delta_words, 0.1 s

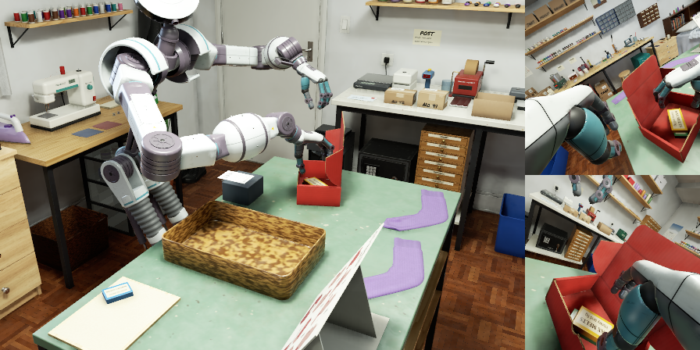R 192 719 1713, 22 97 13, 85 -25 47, 84, tips 21 6 153, 30 110 155, 6 110 155. L 216 567 1964, 10 98 -17, -83 18 53, 20, tips 21 -38 153, 30 -78 154, 6 -79 154. Base. Camera 843, 0 41 91, 100 0 0

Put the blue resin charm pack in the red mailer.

R left 40 up 21 near 29 tipnear 1 cw 4 tipleft 3 open 1t500500500i500499500m500500500 L left 1 tipaway 0 open 1t500500500i500500500m500500500 B500500500
